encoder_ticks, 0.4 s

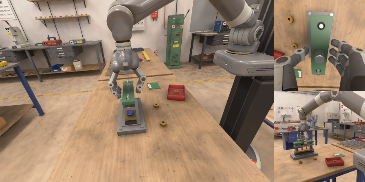R joints -27 50 -1 63 -22 80 -5, 686 315 997, 0 0 -100, 99 15 0, 63, tips 0 -44 176, 30 42 178, 0 42 178, -30 43 178. Torso joints 783. Camera 591 803 1261, 10 -87 -48, -99 -8 -7
1737,2615,2034,2761,1802,2954,1993,63,0,-44,176,30,42,178,0,42,178,-30,43,178,783

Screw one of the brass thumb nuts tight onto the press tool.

1733,2576,2027,2729,1772,3043,1958,52,0,-38,176,30,35,178,0,35,178,-30,36,178,783
